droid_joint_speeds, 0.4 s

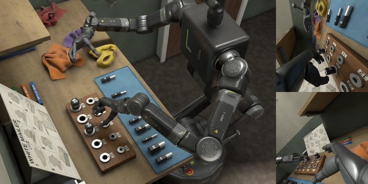R joints 24 41 -1 87 -65 61 -172, 521 -257 146, -5 97 -22, 99 9 14, 96, tips 15 -12 123, 21 106 124, 4 106 125, -13 107 122, -28 104 102. L joints 63 41 -59 108 55 -51 -39, 566 90 112, 69 4 -72, -8 100 -2, 52, tips 15 -13 124, 24 -80 125, 6 -80 126, -10 -41 63, -22 -40 56. Torso joints 242. Base. Camera 752 881 1227, -27 -59 -76, -92 38 3

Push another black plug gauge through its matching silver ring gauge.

[0.00, 0.00, 0.00, 0.00, 0.00, 0.00, 0.00, 0.00, 0.000, 0.000, 0.000, 0.000, 0.000, 0.000, 0.000, 0.000, 0.000, 0.000, 0.000, 0.000, 0.000, 0.000, 0.000, 0.08, 0.15, 0.15, -0.12, 1.09, -0.39, -0.13, 0.46, 0.000, 0.000, 0.000, 0.000, 0.000, 0.000, 0.000, 0.000, 0.000, 0.000, -0.001, 0.004, 0.001, 0.000, 0.004, 0.000, 0.000, 0.000, 0.000]
